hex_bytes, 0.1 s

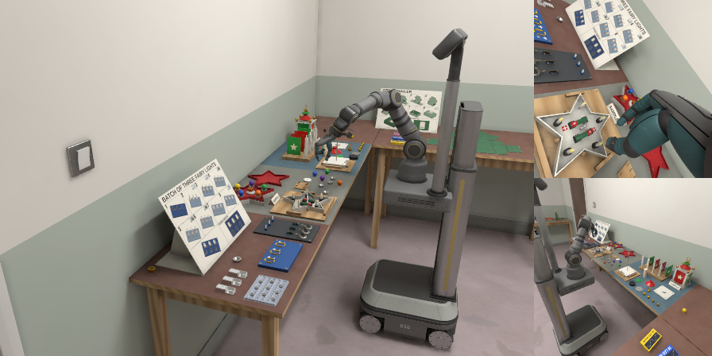R 239 637 1842, 0 100 0, -100 0 -7, 12, tips 13 22 104, 13 57 106, 5 36 62. Base. Camera 1640, 0 37 93, 100 1 0

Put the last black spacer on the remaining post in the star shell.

800800790800800800DB0800800800800800800800800800800800800
